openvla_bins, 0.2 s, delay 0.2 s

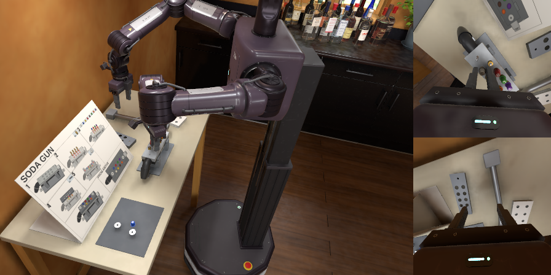R -371 -161 1346, -9 75 65, 40 -57 71, 68. L -207 33 1219, -8 75 65, -52 -59 61, 20. Base. Camera 1812, 9 -75 -66

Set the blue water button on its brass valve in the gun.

128 128 128 128 128 128 159 126 136 111 128 124 125 58 128 128 128
